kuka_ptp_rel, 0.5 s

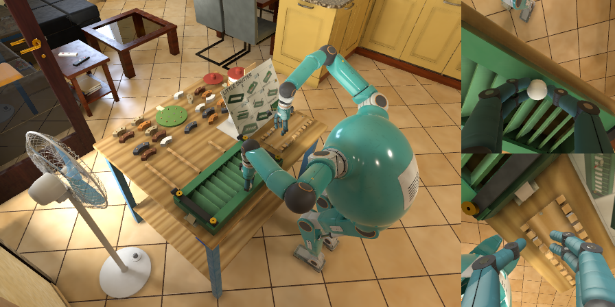R joints 149 36 -91 101 119 -78 126, 395 68 125, 0 0 -100, 82 -57 0, 37, tips 0 -28 146, 12 26 147, -12 26 147. L joints 91 132 -62 133 -67 77 146, 319 415 83, -1 0 -100, -48 88 0, 23, tips 0 21 145, 12 -19 146, -12 -20 146. Torso joints 339. Base. Camera -121 1034 1122, 44 -51 -74, -75 -66 0

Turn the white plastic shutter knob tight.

R: PTP_REL {A1 -0.15, A2 -0.02, A3 -0.08, A4 0.05, A5 -0.08, A6 0.13, A7 0.00}
R: GRIP(37.4)
L: PTP_REL {A1 6.57, A2 -1.54, A3 -5.31, A4 -0.12, A5 -1.73, A6 2.40, A7 -57.10}
L: GRIP(7.2)
L: SET_thumb({thumb_x 0.0, thumb_y -0.2, thumb_z 0.7})
L: SET_index({index_x 0.0, index_y 1.0, index_z 0.2})
L: SET_middle({middle_x 0.0, middle_y 0.9, middle_z -0.5})
SET_torso({t1 1.1})
